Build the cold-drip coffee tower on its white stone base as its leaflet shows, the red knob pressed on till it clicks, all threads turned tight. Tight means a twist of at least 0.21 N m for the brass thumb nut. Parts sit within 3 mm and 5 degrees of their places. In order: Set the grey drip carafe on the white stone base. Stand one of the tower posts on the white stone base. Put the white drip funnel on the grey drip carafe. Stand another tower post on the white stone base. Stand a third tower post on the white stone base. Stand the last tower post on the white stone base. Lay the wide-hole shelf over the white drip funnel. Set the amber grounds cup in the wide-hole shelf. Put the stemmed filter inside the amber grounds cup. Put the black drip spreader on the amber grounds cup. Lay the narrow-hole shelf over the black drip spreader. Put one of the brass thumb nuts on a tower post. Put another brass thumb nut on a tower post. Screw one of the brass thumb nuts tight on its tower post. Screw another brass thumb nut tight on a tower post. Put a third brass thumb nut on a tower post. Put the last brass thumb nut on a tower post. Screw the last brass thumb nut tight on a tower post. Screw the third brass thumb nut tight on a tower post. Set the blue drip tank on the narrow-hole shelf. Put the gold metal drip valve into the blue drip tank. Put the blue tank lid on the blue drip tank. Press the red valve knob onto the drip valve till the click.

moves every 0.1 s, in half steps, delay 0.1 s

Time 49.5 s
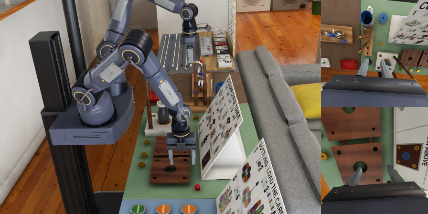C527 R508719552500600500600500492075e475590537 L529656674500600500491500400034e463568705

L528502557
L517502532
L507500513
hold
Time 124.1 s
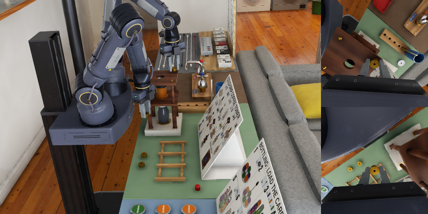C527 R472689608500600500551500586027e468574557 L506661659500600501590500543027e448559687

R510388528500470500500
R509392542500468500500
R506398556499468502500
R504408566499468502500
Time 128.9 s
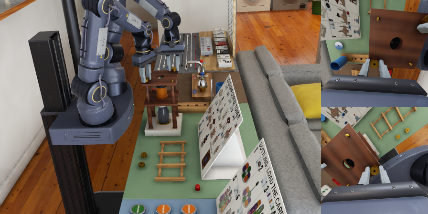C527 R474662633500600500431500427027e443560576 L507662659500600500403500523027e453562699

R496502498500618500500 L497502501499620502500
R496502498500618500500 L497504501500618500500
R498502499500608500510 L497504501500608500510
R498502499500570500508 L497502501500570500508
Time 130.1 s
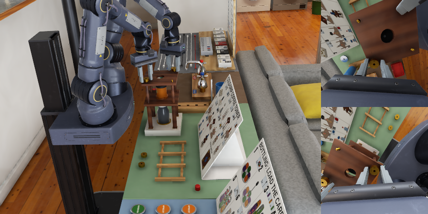C527 R474662633500600500419500442035e442559577 L506662659500600500409500541035e453562699

R498500499501380498500 L497500501500380500500
R497500501501380498500 L496500500501380498500
R497498501500378500500 L498498499500378500500
R498498499498378499500 L498498499500378500500
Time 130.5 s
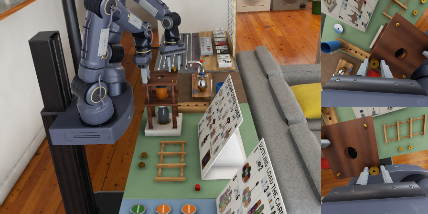C527 R474662633500600500490500400035e446560574 L506662659500600500409500459035e452562697

R498500499500380500500 L498500499502380501500
R498500499500378500500 L496500498502378501500
R498500499500382500500 L498498499500380500500
R498498499498380499500 L498498499501380498500
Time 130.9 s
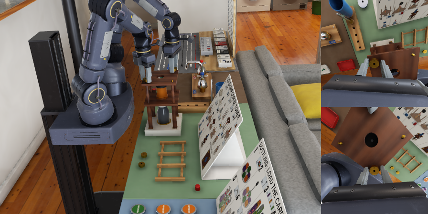C527 R474662633500600500570500428035e451562571 L506662659500600500473500404035e451561695

R496500498498378499500 L498498499501378498500
R497500501500380500500e530516482 L498500499500380500500
R498500499500382500500 L497500501500380500500
R498498499500378500500 L498498499500378500500
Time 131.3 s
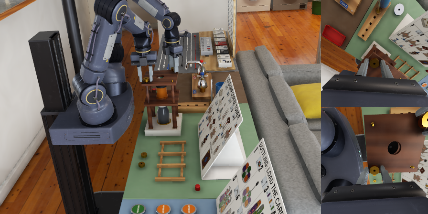C527 R474662633500600500600500505035e456564568 L507662659500600500554500416035e450560693

R498498499500380500500 L496498498500380500500
R497500501500378500500 L498498499501378498500e491494479
R498500499501386498487 L497500501501386498487
R498500499501428498500 L498498499500430500500
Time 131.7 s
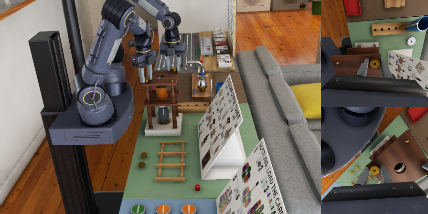C527 R474662633500600500561500579035e462568565 L507662659500600500599500487035e449560689

R497500501500480500500 L497500501500480500500
R497500501500544500500 L497500501500542500500
R497498501500592500500 L497500501500590500500
R498498499500614500500 L498500499500614500500
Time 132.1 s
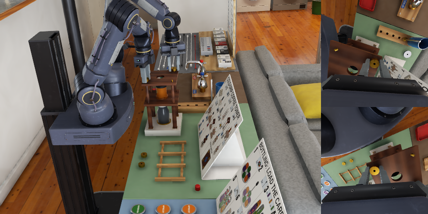C527 R474662633500600500545500589028e463569564 L507662659500600500600500506028e449559688

R498498499500620500500 L498500499500620500500
R498498499500622500491 L498500499500622500492
R498498499500618500500 L497500501500620500500
R498498499500622500500 L498500499500624500500
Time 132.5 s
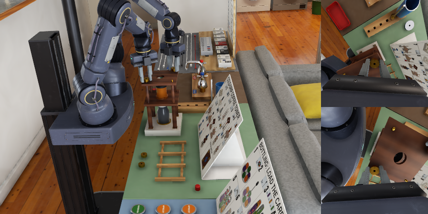C527 R474662633500600500596500528027e457565567 L507662659500600501572500431027e450560691

R498498499500622500500 L498500499499622502500
R498500499500620500500 L498500499499618502500
R498500499500622500500 L498500499499622502500
R497500501500620500500 L498500499498620499500
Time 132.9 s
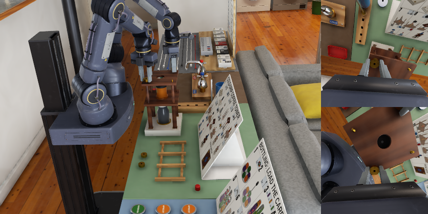C527 R474662633500600500583500445027e452563571 L507662659500600500494500400027e451561694

R498500499500622500500 L498500499498622499500
R498500499500622500500 L496500498500624500500
R496500498501620498500 L496500498500620500500
R496500498501620498500 L496500498499620502500
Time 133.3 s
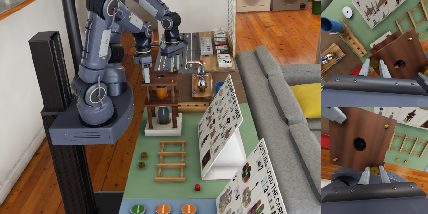C527 R474662633499600500513500401027e447561574 L507662659500600500421500439027e452562697

R498500499500622500500 L497500501499622502500
R498500499500622500500 L498500499500622500500
R497500501500622500500 L498500499500622500500
R496500498500620500500 L496500498500622500500
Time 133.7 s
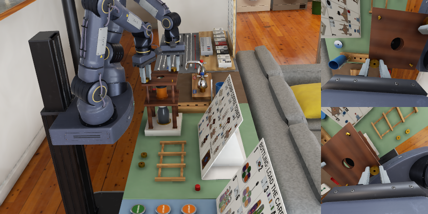C527 R474662633500600500434500425027e443560577 L507662659500600500402500520027e453563699

R498500499500620500500e487496511 L498500499500622500500
R498500499500622500500 L497500501500622500500
R498500499500616500500 L498500499500614500500
R496500498500574500500 L496500498500574500500
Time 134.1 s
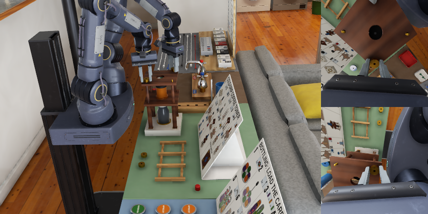C527 R474662633500600500400500501027e440559579 L507662659500600500451500587027e454563701

L496500498500530500500
R498500499501504498500
hold
hold
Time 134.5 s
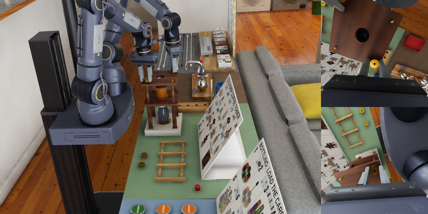C527 R474662633500600500406500533027e438558580 L507662659500600500481500598027e454564702

R498500499500500500510 L497500501500500500510
R498498499500492500508 L497500501500492500508
R498498499500452500500 L498500499500452500500
R497498501501410498500 L498498499500408500500
R498500499501386498500 L496498498500386500500
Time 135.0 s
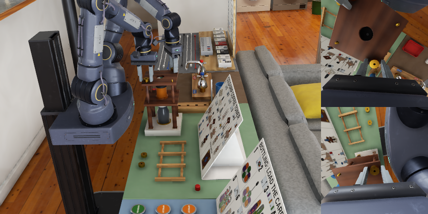C527 R474662633500600500401500511036e439559580 L507662659500600500460500592035e454564702

R496500498498380499500 L496498498500380500500e493494484
R496500498498378499500 L496498498500378500500
R498498499500380500500 L498498499500380500500
R498498499500380500500 L498498499500380500500
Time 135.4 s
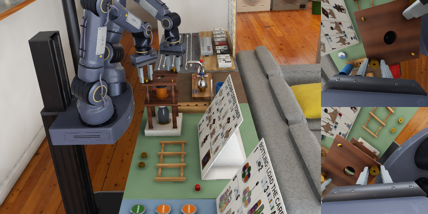C527 R474662633500600500425500434035e442559577 L506662659500600500405500532035e453563699

R498498499500378500500 L498500499500378500500
R497500501500380500500 L498500499502380501500
R497500501500380500500 L498498499502380501500
R498500499500380500500 L498498499501380498500
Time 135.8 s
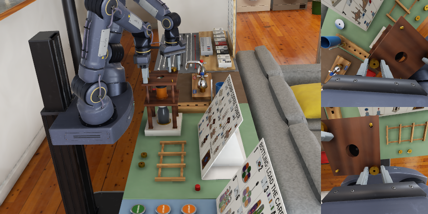C527 R474662633500600500501500400035e446561574 L506662659500600500414500449035e452562697

R496500498500378500500 L498498499501378498500
R496500498498380499500 L497500501500380500500
R498498499500380500500 L498500499500378500500
R500498500500380500500 L498498499500380500500
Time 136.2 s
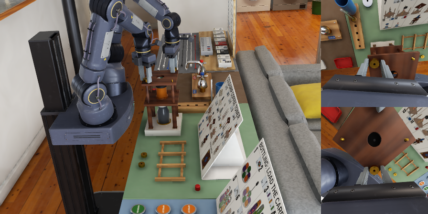C527 R474662633500600500577500436035e451562571 L507662659500600500483500401035e451561695

R498500499501380498500 L496498498500382500500
R496500500501382498500 L497498501500380500500
R498498499500380500500e530516482 L497500501500378500500
R498498499498378499500 L498498499500378500500
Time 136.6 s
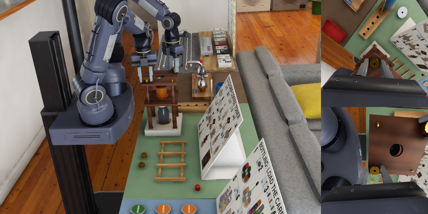C527 R474662633500600500599500516035e455564568 L506662659500600500564500423035e450561693

R498500499498380499500 L498498499500382500500e492496477
R497500501500380500500 L498498499501380498500
R497500501500388500487 L498500499501386498486
R498500499500428500500 L498500499500428500500
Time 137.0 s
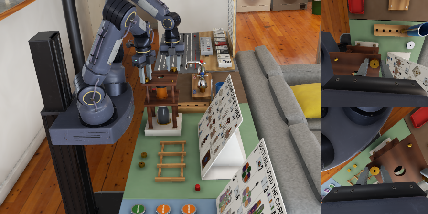C527 R474662633500600500553500585035e462568565 L507662659500600500600500496035e449560689

R498500499500478500500 L497500501500478500500
R498498499500542500500 L497498501500542500500
R497498501501592498500 L497498501500592500500
R497498501500618500500 L497498501500618500500
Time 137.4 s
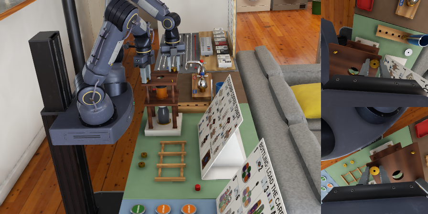C527 R474662633500600500552500586028e463569564 L507662659500600500600500498027e449559688

R497498501500622500500 L498498499500622500491
R498498499500622500491 L498498499500622500500
R498498499500622500500 L498498499500622500500
R498498499500620500500 L498498499500620500500
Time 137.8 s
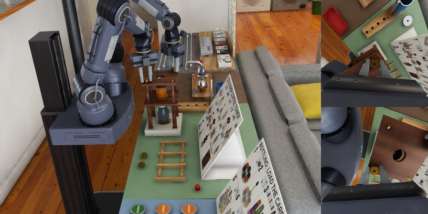C527 R474662633500600500599500517027e457565568 L507662659500600500564500423027e450560691

R498498499500620500500 L498498499500622500500
R498498499500622500500 L498498499500622500500
R498498499500622500500 L498498499500620500500
R498498499500620500500 L498498499500620500500
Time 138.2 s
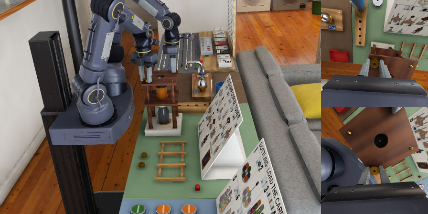C527 R474662633500600500577500436027e452563571 L507662659500600500483500401027e451561694

R498498499500618500500 L498498499500620500500
R498498499500622500500 L496498498500622500500
R498498499500622500500 L496498498500622500500
R496498498500620500500 L496498498499620502500
